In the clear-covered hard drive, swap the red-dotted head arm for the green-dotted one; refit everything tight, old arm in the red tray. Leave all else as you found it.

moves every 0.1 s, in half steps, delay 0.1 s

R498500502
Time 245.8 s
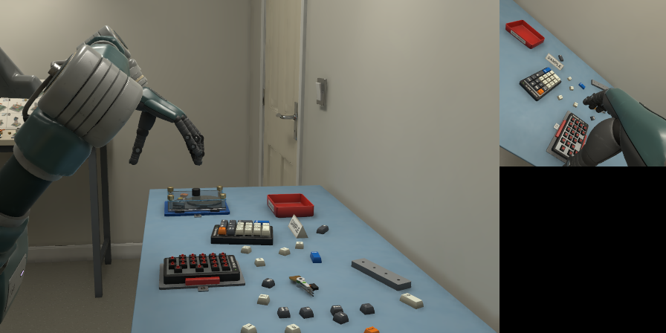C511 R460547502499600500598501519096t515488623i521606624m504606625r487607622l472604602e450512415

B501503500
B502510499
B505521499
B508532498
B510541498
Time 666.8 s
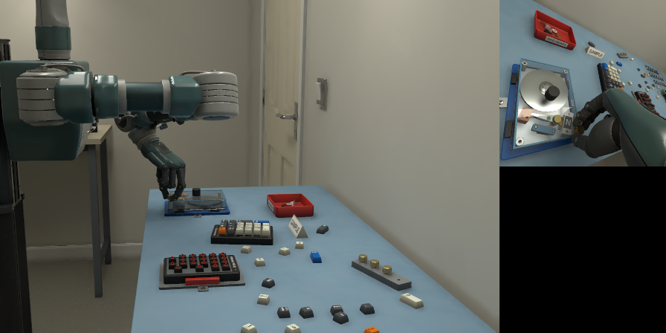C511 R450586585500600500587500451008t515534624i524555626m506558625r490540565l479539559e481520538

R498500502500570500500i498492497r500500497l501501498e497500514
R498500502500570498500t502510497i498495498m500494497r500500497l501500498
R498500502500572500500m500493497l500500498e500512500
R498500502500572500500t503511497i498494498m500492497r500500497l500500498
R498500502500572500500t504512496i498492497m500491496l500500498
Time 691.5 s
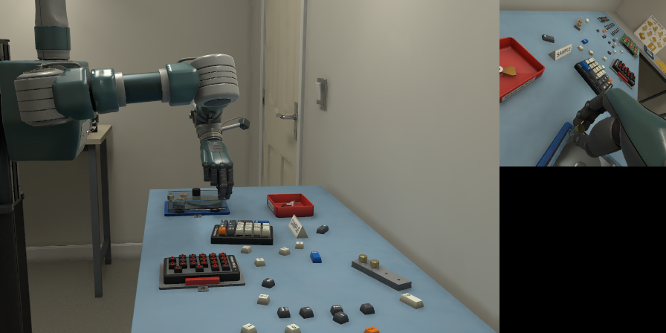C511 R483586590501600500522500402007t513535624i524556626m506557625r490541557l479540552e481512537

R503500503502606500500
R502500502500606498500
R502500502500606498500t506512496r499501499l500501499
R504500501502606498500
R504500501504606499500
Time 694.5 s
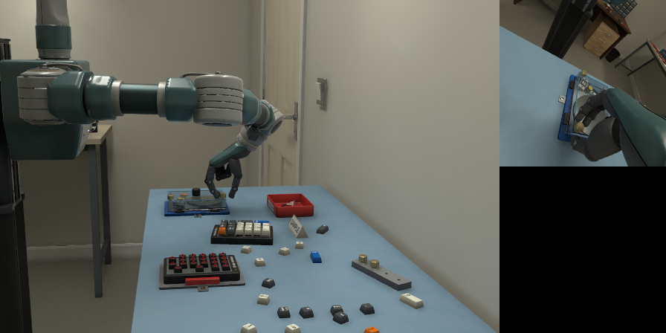C511 R484586590500600501400500504022t516528624i523566625m506565626r490540560l478541554e483520515

R496500501498398500500r500500502l500500503
R498500502498398500500i500499500r500500502l500500502
R498498502498398500500r500500502e489480561
R498498502498398500500r500500502
R498500500498398500500r500500502l501500501e495506525
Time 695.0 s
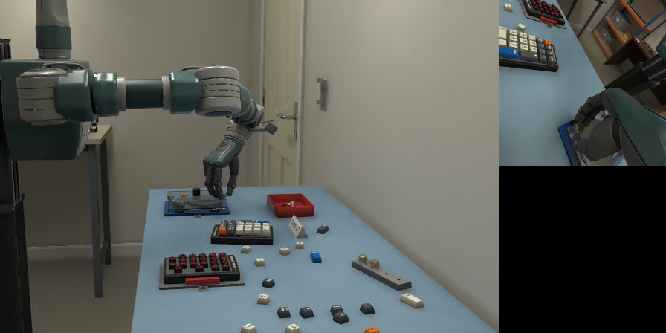C511 R483585590500600501447500415021t515529624i524565625m506565626r490540564l478540558e481516537

R498500500498398500500r500500502e498516508
R496500501498398500500
R496498501498398500500l500499501e501484496
R496500499500398500500
R496500499500400500500
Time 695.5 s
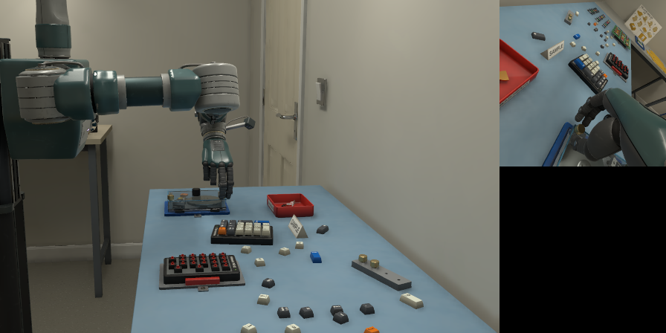C511 R483585590500600500530500404021t515529624i524565625m506565626r490540566l479539559e481516537

R496500499500400500500
R498498500500400500500
R498500498498398500500
R496500499498398502500
R496498499500400502500
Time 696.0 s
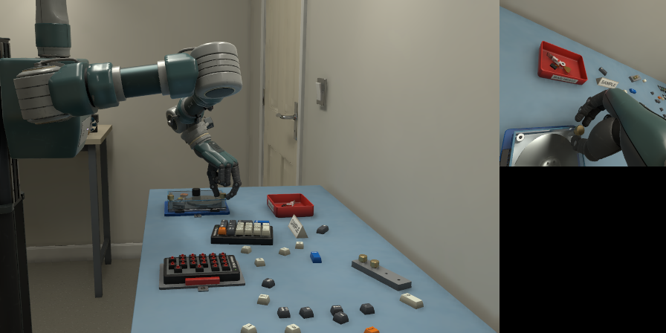C511 R483586590500600500595500469021t515529624i524565625m506565626r490540566l478539560e482506526

R498498500502400500500
R498500500500398500500
R498500500500398502500
R500500502502402502500
R500500502502420500500
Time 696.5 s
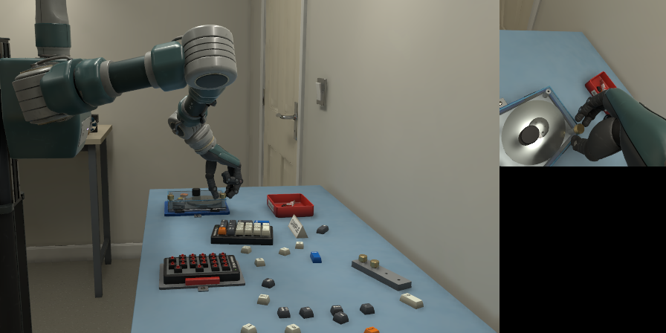C511 R483586589500600499581501559021t515529624i524565625m506565626r490540566l478539560e480500504

R500500502502442498500
R502500502502468500500
hold
R500500502
hold
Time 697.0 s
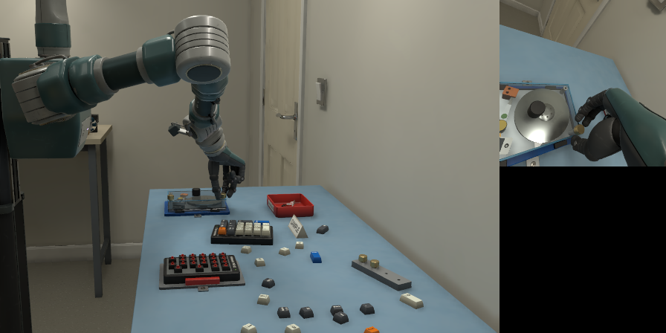C511 R484586590500600500554500584021t515529624i524565625m506565626r490540566l478539560e477496496

Rt500502500i500498500m500496499
R498500502500502500500t500505500i500495500m500494499
R498500502500504500500m500494500
R498500502500506500500t500504500i500495500m500495500
R498500502498508500500t500504500i500495500m500496500
R498500502498514500500t500499500i500495500
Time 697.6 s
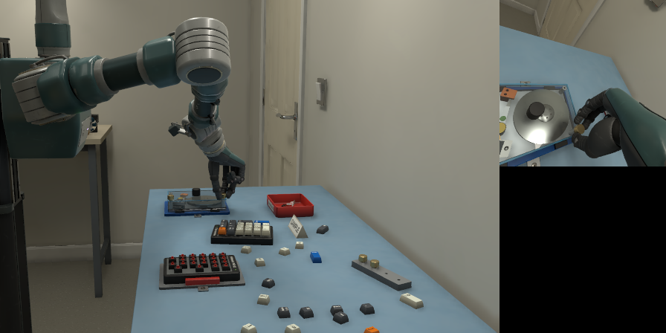C511 R484586589500600500557500582011t515533624i524559625m506559626r490540566l478539560e478497496

R498500502500524500500m500500499
R498500502500542500500t500505498i499499499m500498498
R496500501500560500500t501510497i499497498m500496498r500501498l501501498
R498502502498580498500t501511497i499496498m500494498r500500497e516520561
R498500502498596498500i499495498l501500497
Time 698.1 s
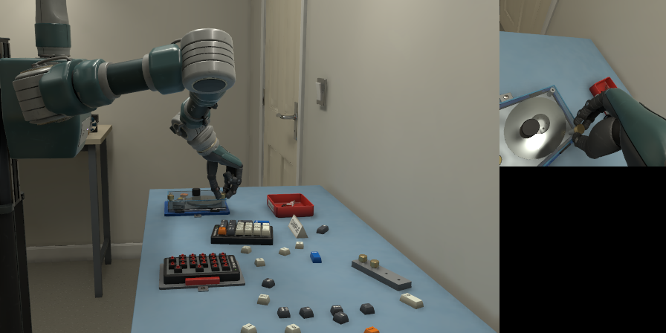C511 R483586589499600500584500555009t515534624i524557625m506558625r490540565l479539559e480501500

R500500502498604500500t501511497r500500497l501500497
R500500502500606500500r500500497
R500500502498604498500t502511497r500500497l500500498
R499500504498604498500m499494497r500500497l500500498
R500500502498606500500e494512574
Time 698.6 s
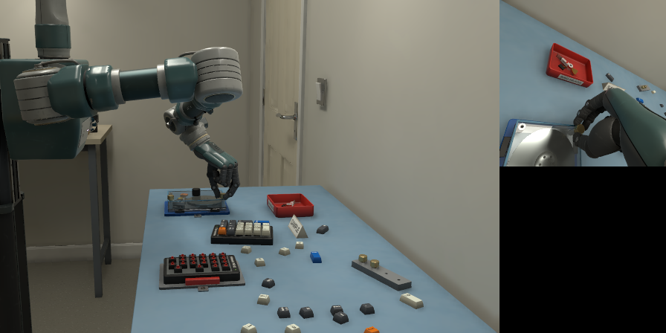C511 R483586590500600500589500454008t514534624i524557625m506557625r490540560l479540555e482510526

R502500502500606500500r500501497l500501498e486480575
R502500502500606498500
R501500504500604498500e496540530
R502500502502604500500t503510497r499501499l500501498e502562511
R502500502502606500500
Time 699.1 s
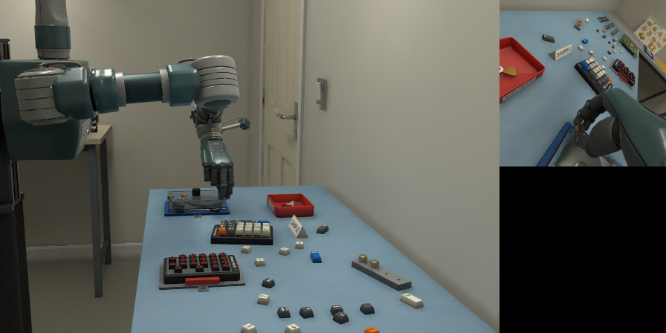C511 R483586590501600500522500402007t513535624i524557625m506558625r490541557l479541552e481512537

R502500502500606500500e502522502
R502500502500604500500r500501499
R502500500502604498500
R502500500502606498500
R502500500502606498500e510480453
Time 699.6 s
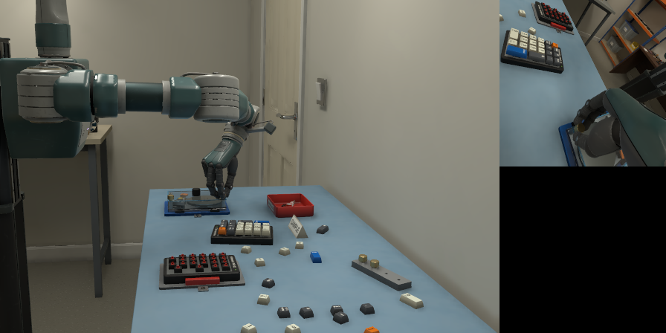C511 R483586590500600499432499427007t515535624i524558625m506558625r490542556l478541551e481521535

R500500500502606498500
R500500500502606498500
R500500500504606499500e505516409
R500500502502606498500
R498500502502604498500
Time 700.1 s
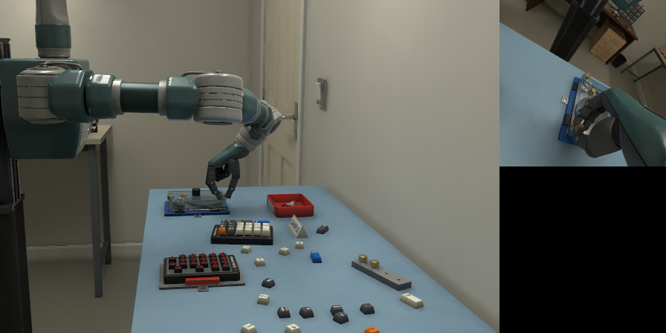C511 R483586589500600499401500516007t515535624i524557625m506557625r490542556l478541551e483520517

R498500502502596498500
R498500502502584498500
R498500502502562500500
R498500502502540500500
R498500502500520500500
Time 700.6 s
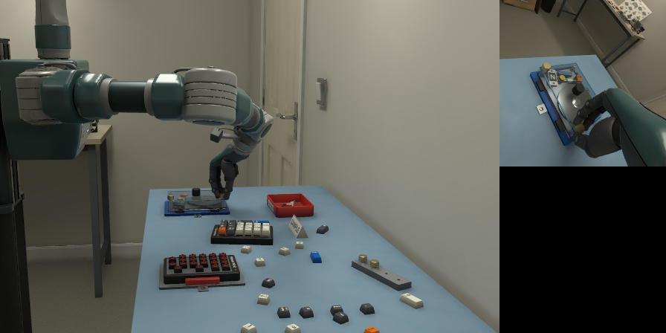C511 R484586589500600500438500579007t515535624i524557625m506557625r490542556l478541551e481517497

hold
hold
R498498502500498498500t502507498i499496499m500496498r500501500
R498498502500494498500t500502500i500499500m500499500
R498498502500490500500t500499500i500501500m500501500r500499500
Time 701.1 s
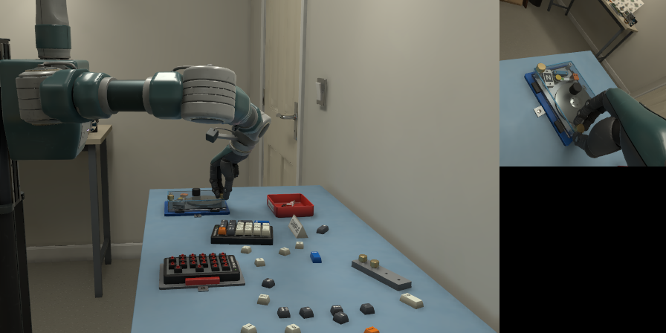C511 R484586589500600500441500581008t515534624i524557625m506557625r490543556l478541551e480516495

R498498502500482500500t500499500i500501500m500501500r500499500
R499498504500464500500t500498500i500502500m500502500
R500498502500442500500t500498500i500502500m500503500
R500498502498420500500t500496500i500504500m500504500
R499498504498406500500t500498500
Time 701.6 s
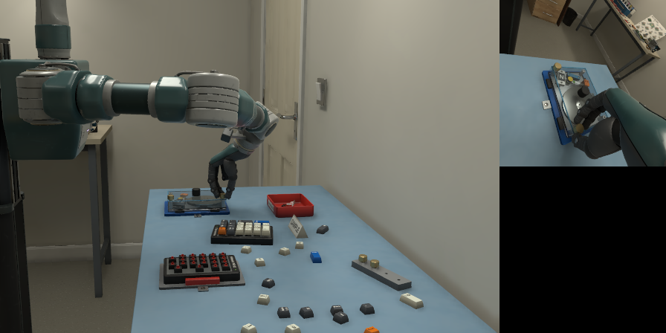C511 R484586589500600500417500556013t515532624i524560625m506560625r490542556l478541551e482519501

R497500503498400500500
R498500502498398500500t500499500m500502500r500499502l501498502
R498498502498398500500i499501500r500499506l500498505
R500498502498398500500m501502500l500499504
R500500502498398500500l500499503e492484576
